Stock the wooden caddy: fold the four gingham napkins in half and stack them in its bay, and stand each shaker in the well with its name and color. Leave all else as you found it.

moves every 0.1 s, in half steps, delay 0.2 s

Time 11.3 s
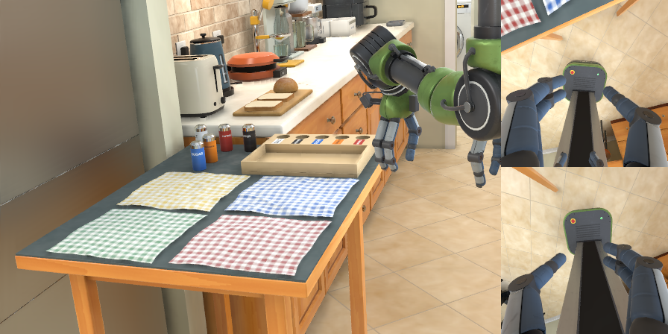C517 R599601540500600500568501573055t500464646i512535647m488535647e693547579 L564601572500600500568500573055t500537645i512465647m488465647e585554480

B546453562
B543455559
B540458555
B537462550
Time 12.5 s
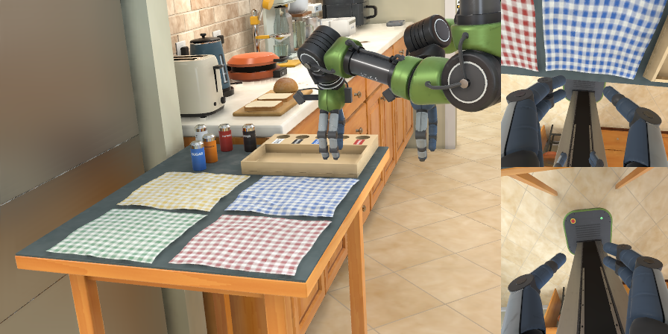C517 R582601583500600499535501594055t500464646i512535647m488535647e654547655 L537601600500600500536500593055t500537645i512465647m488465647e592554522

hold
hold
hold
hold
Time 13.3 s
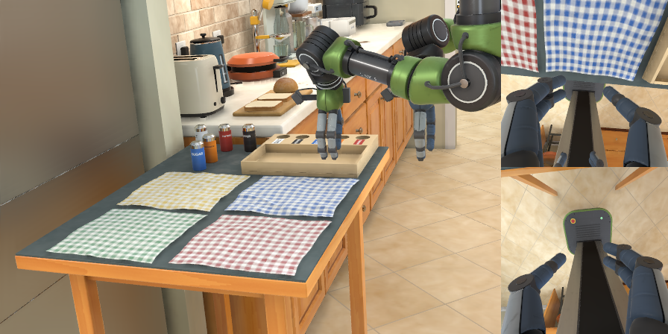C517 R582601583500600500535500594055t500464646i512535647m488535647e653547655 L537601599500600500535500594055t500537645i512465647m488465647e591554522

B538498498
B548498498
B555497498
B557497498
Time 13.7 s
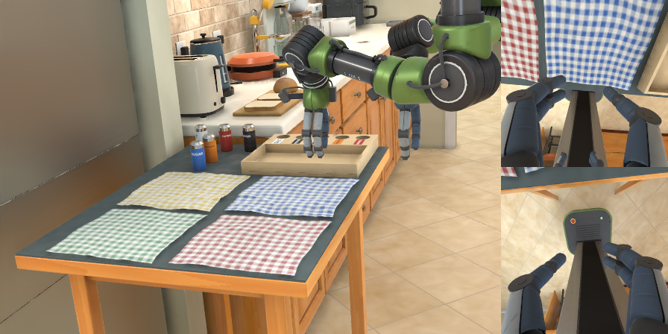C517 R569601588499600500535500594055t500464646i512535647m488535647e640547660 L524601605499600500536500593055t500537645i512465647m488465647e577554529

B556497498
B551497498
B543497498
B532498499
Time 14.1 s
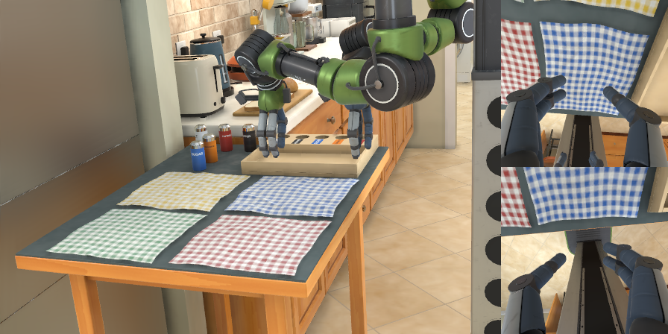C517 R546601599500600499536500593055t500464646i512535647m488535647e619547670 L501601616500600500536500593055t500537645i512465647m488465647e556554538

B520499499
B508500500
hold
hold
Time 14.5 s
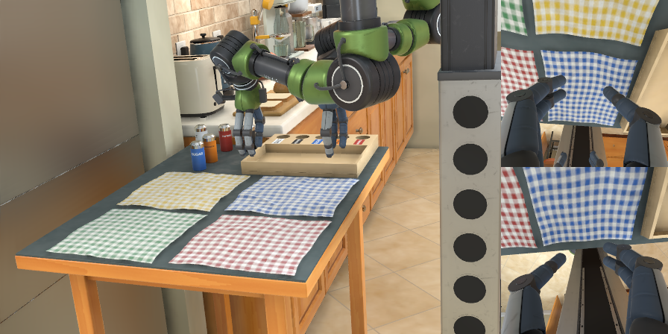C517 R537601603500600499536500593055t500464646i512535647m488535647e610547675 L492601620500600500537500593055t500537645i512465647m488465647e547554542

hold
hold
hold
hold
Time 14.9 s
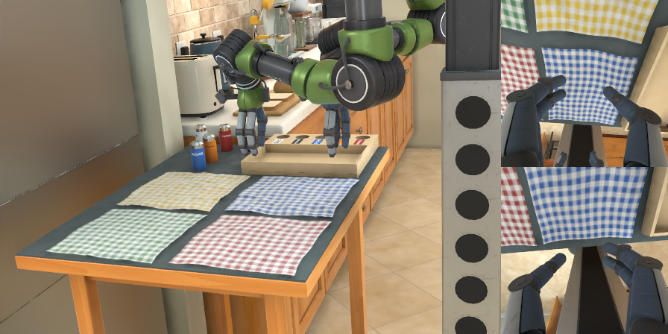C517 R539601602500600500536500593055t500464646i512535647m488535647e611547674 L494601619499600500536500593055t500537645i512465647m488465647e547554542

hold
hold
hold
R502504499 L503504501
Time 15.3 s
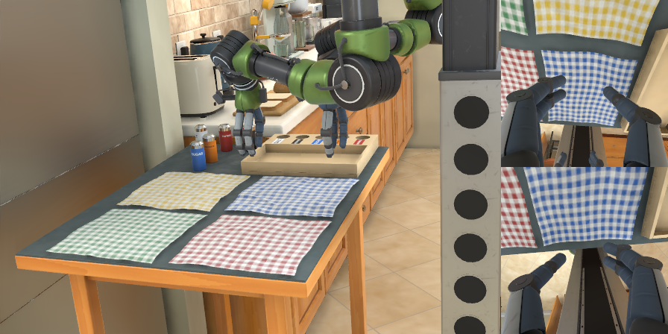C517 R537601603500600500536500593055t500464646i512535647m488535647e611547674 L493601620500600500536500593055t500537645i512465647m488465647e547554542

R499510503 L500510504
R495522504 L499520507
R494530507500502500500 L498530510500502500500
R494540507 L498540512
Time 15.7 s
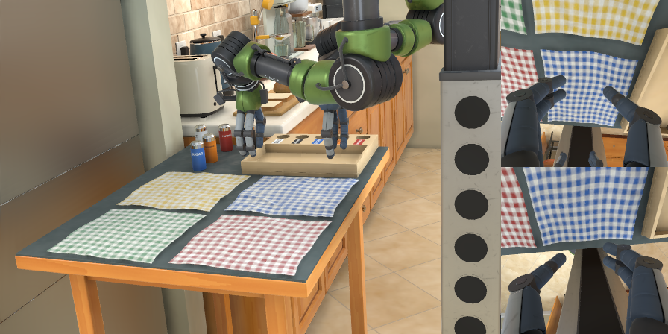C517 R538602603500600500536500593055t500464646i512535647m488535647e611547674 L493602620500600500536500593055t500537645i512465647m488465647e547554542

R494546507500504500500 L497546514
R494552507 L499550513500504500500
R494554507501504502500 L498552512
R498556505501504502500 L499554507500504500500
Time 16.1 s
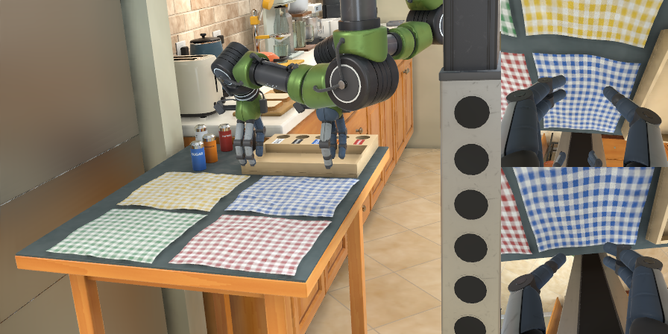C517 R536610604500600500537500593055t500464646i512535647m488535647e611547672 L492610623500600500538500593055t500537645i512465647m488465647e545555544

R499554503500504500500 L500554504
R500552500 L501550502502502499500
R500548500500502500500 L502548499
R502542499 L501542497
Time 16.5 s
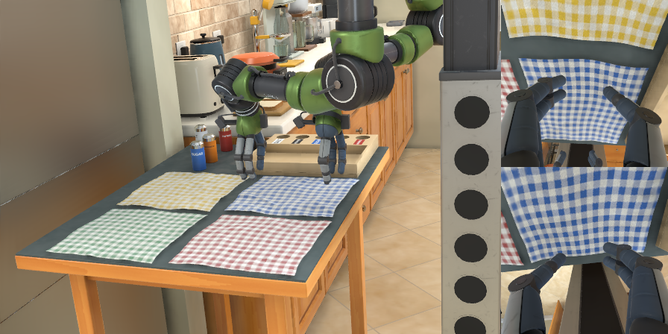C517 R536619605500600500539500592055t500464646i512535647m488535647e611547671 L492619624500600500539500592055t500537645i512465647m488465647e544555545

R502538499 L501538497
R502530499 L502530499
R502524499 L502524499
R502518499 L502516499
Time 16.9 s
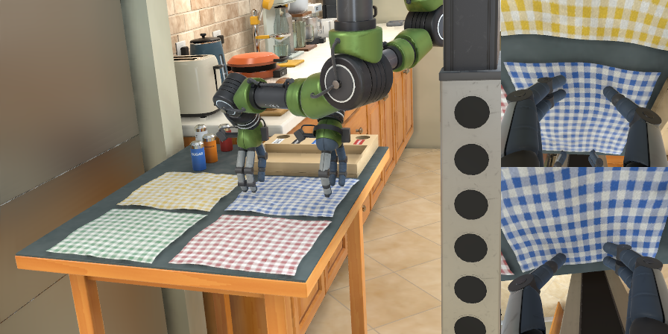C517 R536626605500600500540500592055t500464646i512535647m488535647e610548671 L492626624500600500539500592055t500537645i512465647m488465647e543555546

R502512499 L502510499
L502506499
R502504499 L502504499
hold
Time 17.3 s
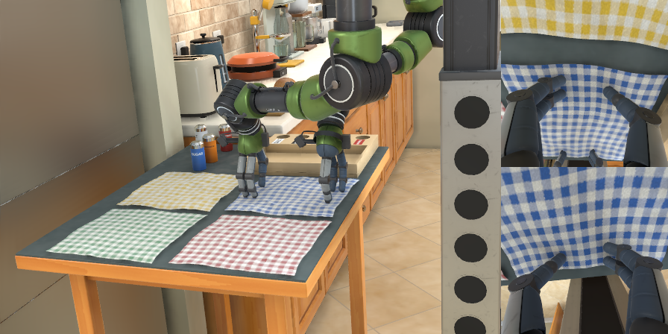C517 R536628605500600500540500592055t500464646i512535647m488535647e609548670 L492628624500600500539500592055t500537645i512465647m488465647e543555546

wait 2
R500502500t500509500i500491500m500491500 L500502500t500492500i500509500m500509500
R500504500t500512500i500488500m500488500 Lt500488500i500512500m500512500
Rt500512500i500488500m500488500 Lt500488500i500512500m500512500
Rt500506500i500494500m500496500 L502504499t500494499i500506499m500506499
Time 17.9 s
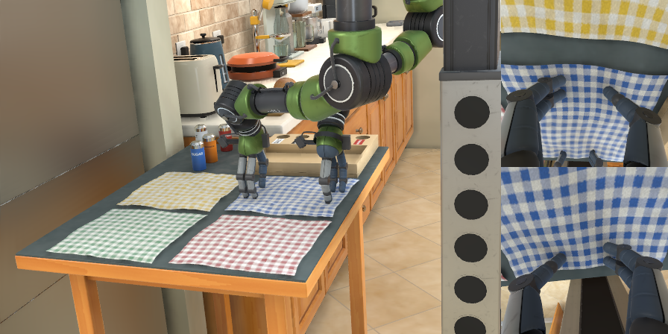C517 R536629605500600500540500592050t500467646i512534647m488534647e609548670 L492629624500600500539500592050t500534646i512467647m488467647e543555546

Rm500498499 Lt500481493i500517495m500516495
Rt500513496i500490497m500487497 Lt500470486i500527491m500524491
Rt500525490i500481494m500477494 Lt500472487i500526491m500523492
Rt500530485i500475491m500473492 Lt500511505i500495503m500493503
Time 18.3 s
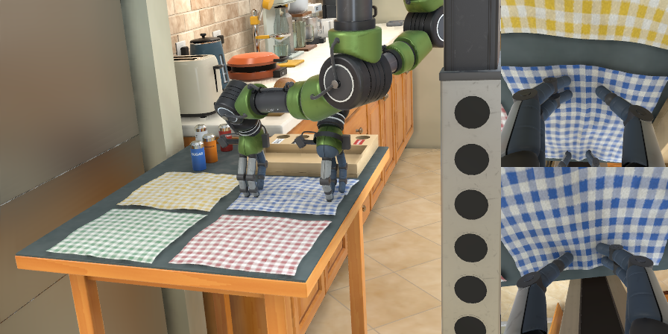C517 R536629605500600500540500592037t500475646i512525647m488533647e609548670 L492629624500600500539500592022t500518643i512478645m488480645e543555546

Rt500520491i500482494m500482495 Lt500520510
Rt500505499i500492498m500493499 Lt500521510i500485506
Rt500497504i500498501m500501502
Rt500494506i500501502m500503503 Li500494502m500495502
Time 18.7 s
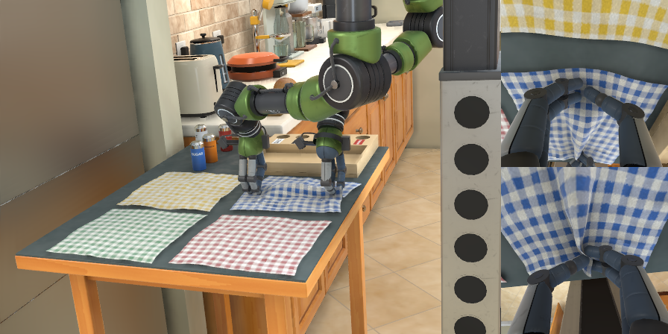C517 R536629605500600500540500592000t500498636i512508642m488511642e609548670 L492629624500600500539500592016t500517644i512484645m488483645e543555546

Rt500494505m500503502 L502500499t500505501i500494501
Rt500497503i500500501 Lt500506501m500496501
Rt500500501m500500501 Lt500506501i500495501m500496501
Ri500498500m500499500
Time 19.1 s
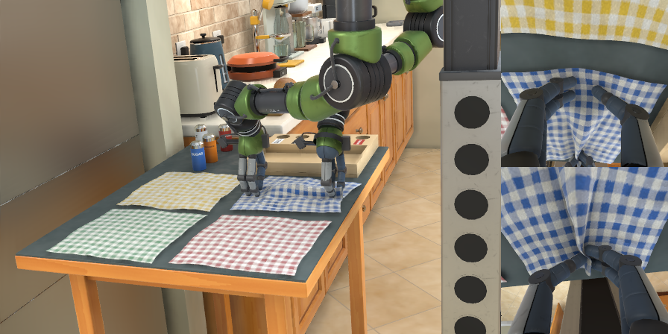C517 R536629605500600500540500592001t500493642i512509644m488513644e609548670 L492629624500600500539500592025t500521645i512479646m488479646e543555546

Rt500502500 Lm500497501
Rt500501500i500499500 Lt500501500
Rt500501500i500499500m500499500
Rt500510495i500491497m500491497
Rt500520488i500483492m500483493 L501504497t500500501i500498501
Rt500524483i500479489m500480490
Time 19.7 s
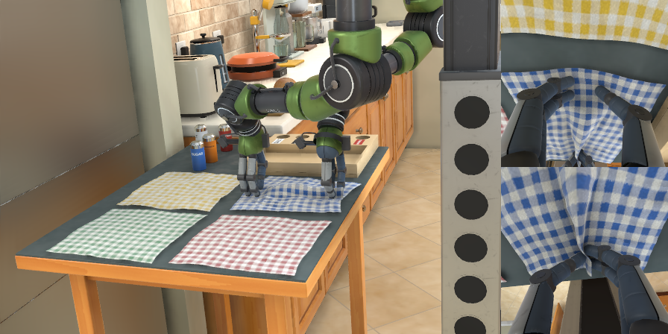C517 R536629605500600500540500592000t500494643i512508645m488512645e609548670 L492629624500600500539500592030t500524645i512477647m488478646e543555546

Rt500523484i500479489m500482491 L501506497i500499501
Lt500499500
hold
hold
Lm500498501
